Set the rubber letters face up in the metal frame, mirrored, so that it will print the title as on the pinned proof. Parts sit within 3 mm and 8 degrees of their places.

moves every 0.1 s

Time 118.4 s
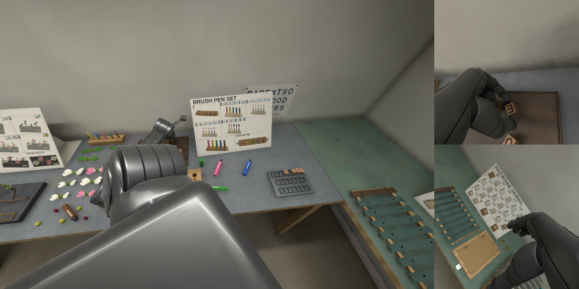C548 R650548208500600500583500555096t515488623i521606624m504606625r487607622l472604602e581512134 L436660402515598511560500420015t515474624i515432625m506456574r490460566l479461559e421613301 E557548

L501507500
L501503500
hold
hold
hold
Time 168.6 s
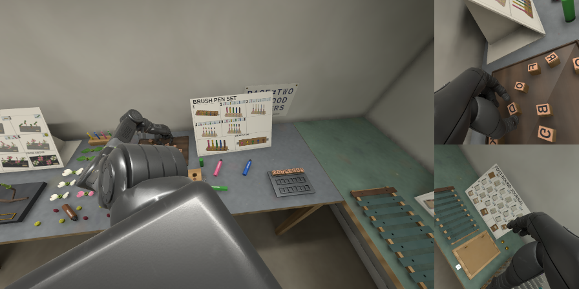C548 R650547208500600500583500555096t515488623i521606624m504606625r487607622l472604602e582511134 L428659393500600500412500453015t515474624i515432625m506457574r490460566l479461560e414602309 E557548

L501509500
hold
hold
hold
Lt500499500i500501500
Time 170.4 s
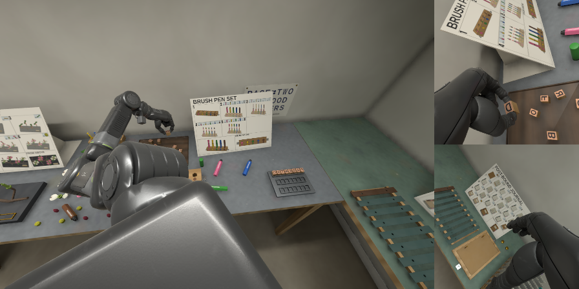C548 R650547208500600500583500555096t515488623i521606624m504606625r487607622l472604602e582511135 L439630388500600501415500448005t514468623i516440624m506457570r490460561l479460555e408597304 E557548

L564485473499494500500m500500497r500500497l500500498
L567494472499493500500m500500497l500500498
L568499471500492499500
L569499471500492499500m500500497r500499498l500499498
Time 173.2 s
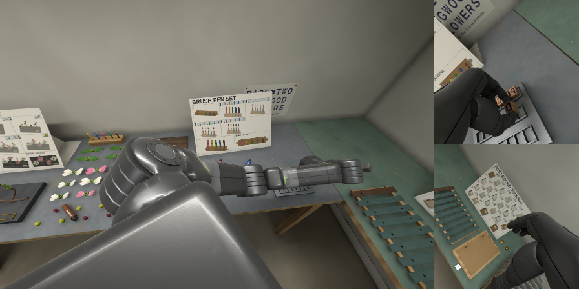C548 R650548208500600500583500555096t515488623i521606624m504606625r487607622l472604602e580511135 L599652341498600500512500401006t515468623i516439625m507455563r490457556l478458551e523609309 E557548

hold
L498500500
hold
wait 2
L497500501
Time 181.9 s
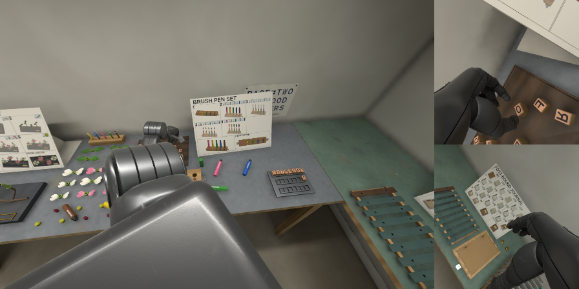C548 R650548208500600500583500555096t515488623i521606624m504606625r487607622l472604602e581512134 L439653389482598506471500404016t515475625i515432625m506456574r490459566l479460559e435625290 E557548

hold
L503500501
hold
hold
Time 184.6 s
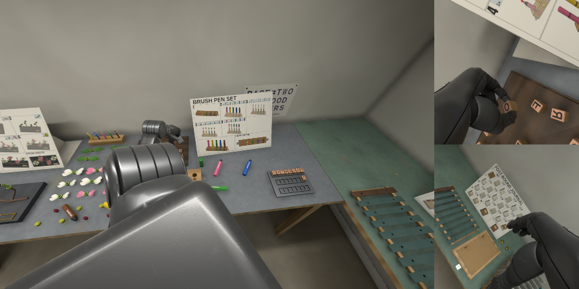C548 R650548208500600500583500555096t515488623i521606624m504606625r487607622l472604602e581512134 L443648386483598508459500409004t515466624i515437625m506456571r490459562l479460556e431622289 E557548

L550475461500533500500m500500497l500500498e485493486
L559489457499533500500m500500497r500500497l500500498e492497484
L562496458499533500500e495498488
L565499461499534500500m500500497r500499497l500499498e497497497
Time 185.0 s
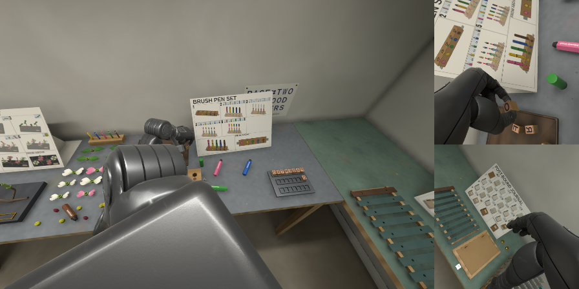C548 R650547208500600500583500555096t515488623i521606624m504606625r487607622l472604602e581511135 L464641372487598515424500435004t515466624i516437625m506456567r490460559l479460554e426620284 E557548

L568501465499534500500
L569500471500534499500m500500497r500499498l500499498
L572500475500534499500
L572500478499534499500e514503539
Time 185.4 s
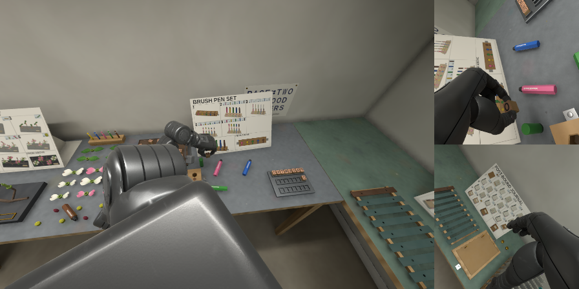C548 R650548208500600500583500555096t515488623i521606624m504606625r487607622l472604602e581511135 L487641361493598519405500469004t515466624i516437625m506456564r490459557l478459552e427620289 E557548

L573500480499534500500m500499499r500499499l500499499e522504546
L574500482499534500500e530503551
L574500485500534500500e536501553
L574500487500533499500e545500552
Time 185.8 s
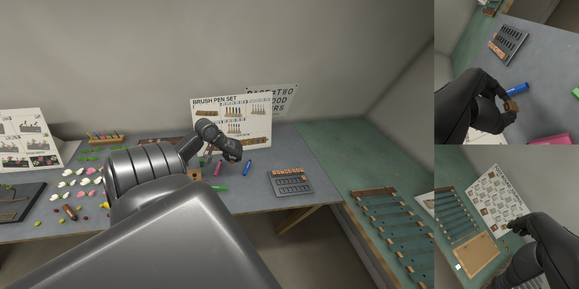C548 R650548208500600500583500555096t515488623i521606624m504606625r487607622l472604602e581512134 L515642353501598520401499513005t515466624i516437625m507455563r490458556l478458551e437621308 E557548

L574500488500533499500e554499549
L574499488499533499500e563497543
L574499489499534499500e571494537
L576499489500534499500e577491530
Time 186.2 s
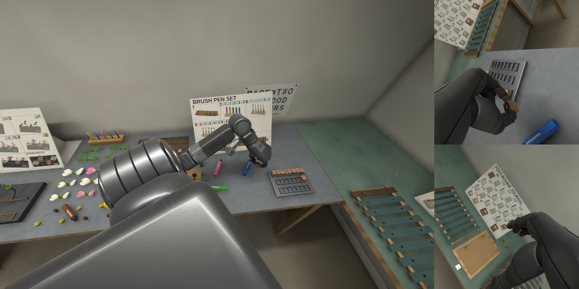C548 R650548208500600500583500555096t515488623i521606624m504606625r487607622l472604602e581511134 L547642347510598516419499559005t515466624i516437625m507455563r490458556l478458551e460620325 E557548

L575499489500534499500e581486523
L575500489500533499500e583480516
L572502489500533499500e584473509
L564508490500530499500
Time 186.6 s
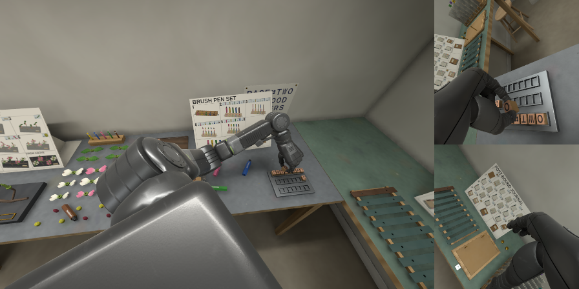C548 R650548208500600500583500555096t515488623i521606624m504606625r487607622l472604602e581511134 L572642343516598511448499585005t515466624i516437625m507455563r490458556l478458551e491612332 E557548

L554513492500526499500
L541520494500522499500
L527523496500518499500
L511520499501512499500
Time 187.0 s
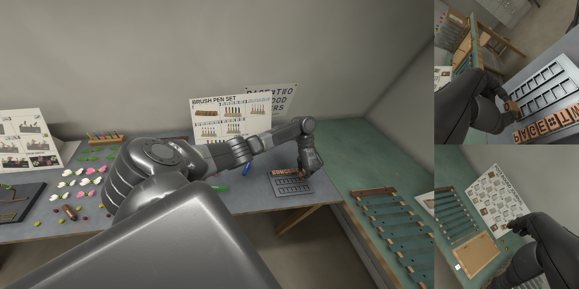C548 R650548208500600500583500555096t515488623i521606624m504606625r487607622l472604602e580511134 L593649340519598503483500598005t515466624i516437625m507455563r490458556l478458551e514601331 E557548

L502511500
hold
L498500500500500500500
hold
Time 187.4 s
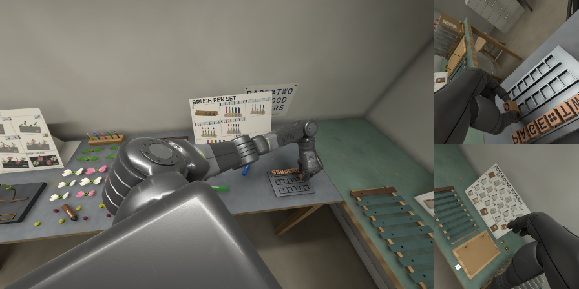C548 R650548208500600500583500555096t515488623i521606624m504606625r487607622l472604602e580511134 L594652340520598503488499599005t515466624i516437625m507455563r490458556l478458551e517599330 E557548

hold
hold
hold
L498498501
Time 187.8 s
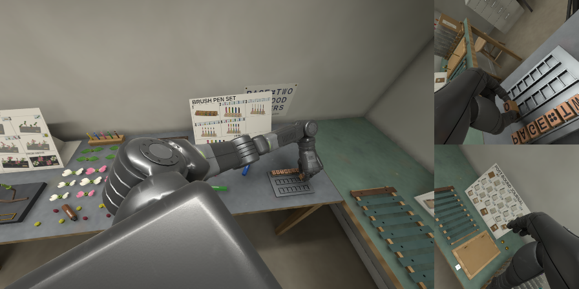C548 R650548208500600500583500555096t515488623i521606624m504606625r487607622l472604602e580511134 L594653340519598503488499599005t515466624i516437625m507455563r490458556l478458551e517599330 E557548

L496498500
hold
hold
hold
L498500502498499500500
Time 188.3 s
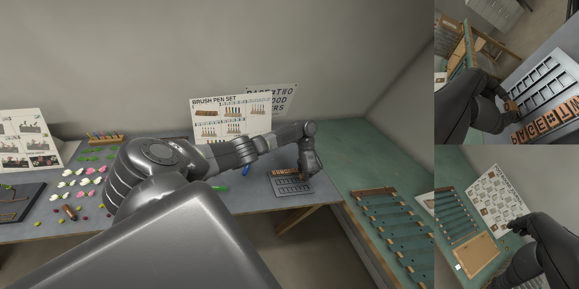C548 R650548208500600500583500555096t515488623i521606624m504606625r487607622l472604602e580511134 L593652340519598503488499599005t515466624i516437625m507455563r490458556l478458551e517600330 E557548

L497501503497499500500
L497506503
L498510502
L498508500
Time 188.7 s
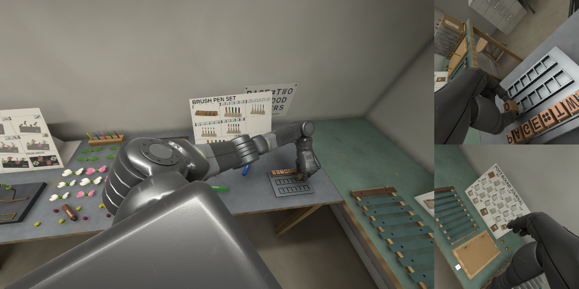C548 R650548208500600500583500555096t515488623i521606624m504606625r487607622l472604602e580511134 L593655340519598500487502599005t515466624i516437625m507455563r490458556l478458551e517599330 E557548

L499503500
hold
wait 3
L499501500
L499502500
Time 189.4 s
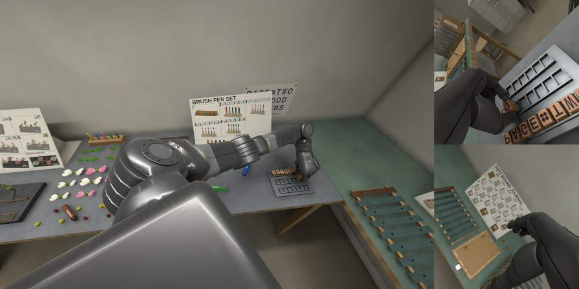C548 R650548208500600500583500555096t515488623i521606624m504606625r487607622l472604602e580511134 L593656340519598501487502599005t515466624i516437625m507455563r490458556l478458551e518599330 E557548

L498504500
L498505500
L498506500
L499505500
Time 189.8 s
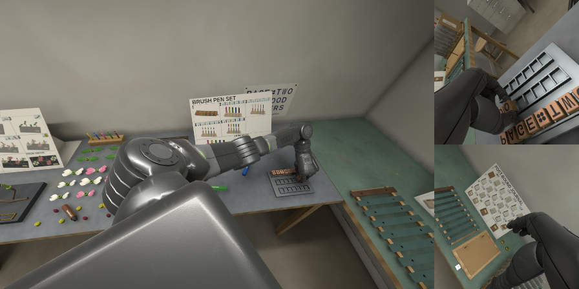C548 R650548208500600500583500555096t515488623i521606624m504606625r487607622l472604602e580511134 L593658340519598501487502599005t515466624i516437625m507455563r490458556l478458551e518599329 E557548

L499503501
hold
hold
Lt503479492i504522491
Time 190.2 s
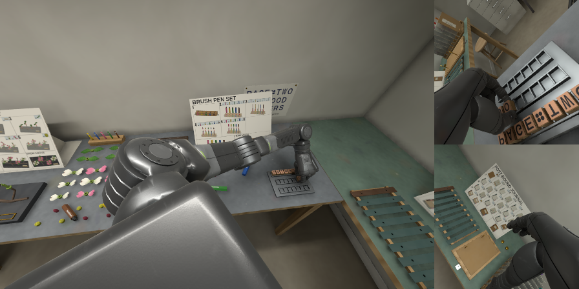C548 R650548208500600500583500555096t515488623i521606624m504606625r487607622l472604602e581511134 L593659340519598501487502599005t515466624i516437625m507455563r490458556l478458551e519599329 E557548

L499500500500499500500t501494498i501507498
Lt500501500i499500500
Lt500501500i499499500
Lt500501500i500498500
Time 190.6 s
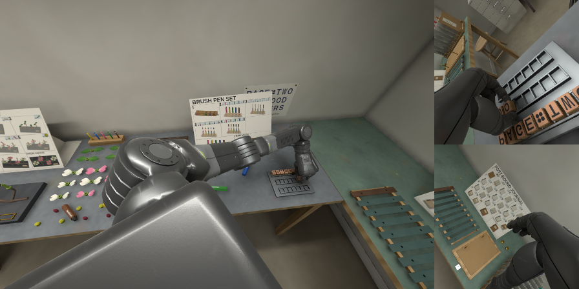C548 R650548208500600500583500555096t515488623i521606624m504606625r487607622l472604602e580511134 L593659340519598501486502599008t515468624i515436625m507455563r490458556l478458551e518599329 E557548

L499499501500499500500t500501500i500498500
Lt500503500i500497500
L499496501i500497500
L498487500500498500500t500503500i500498500m500501502r500501502l500501501
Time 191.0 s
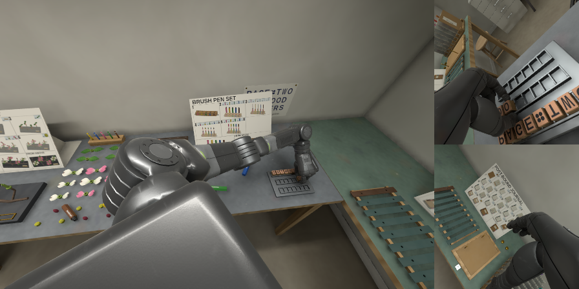C548 R650548208500600500583500555096t515488623i521606624m504606625r487607622l472604602e580511134 L593659340519598501485502599012t514471624i516432625m507455563r490458556l478458551e518599329 E557548

L496476501500496500500t501503500i499500500m500501506r500503503l501503503
L486467506500489499500i500501500m500502507r500501505l500501504
L474462510500482499500t500502500i500501500m500501507r500501504l501502504
L458467517500475500500m500501504r500500503l501501505
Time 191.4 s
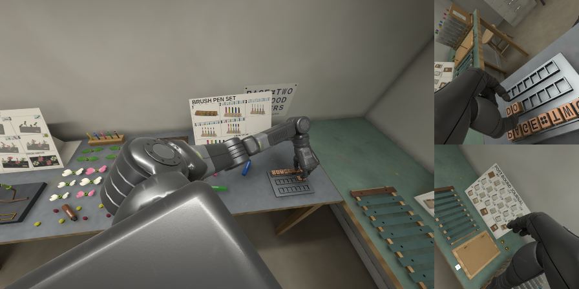C548 R650548208500600500583500555096t515488623i521606624m504606625r487607622l472604602e580511134 L588648343519598504472502596014t515473624i515432625m507457570r490460561l478460555e507605332 E557548

L445476522499472500500m500500502r500500502
L435487526499470500500m500500502r500500502l500499503
L431494527500469500500r500500502l500500502
L430499525500468501500r500500502
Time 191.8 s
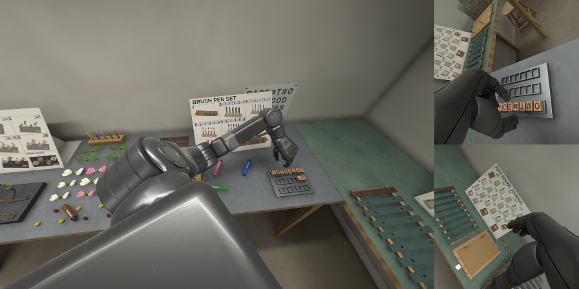C548 R650548208500600500583500555096t515488623i521606624m504606625r487607622l472604602e581512134 L566641351517598511438502578014t515474624i515432625m507458573r490460564l479461559e480614334 E557548

L430500523500468501500m500499501r500500502e426512486
L429500520499468501500e430509479
L429500518500469500500e433506473
L429500517500469501500e437502468
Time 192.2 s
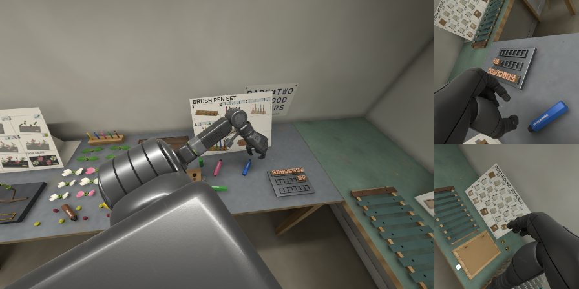C548 R650548208500600500583500555096t515488623i521606624m504606625r487607622l472604602e581511134 L539641360510598516411502545015t515474624i515432625m507457574r490460565l479461560e453617327 E557548

L429500515500469501500e444501462
L429500515500468501500e452501457
L429501513500469501500e460502454
L429501513500469501500e467502453
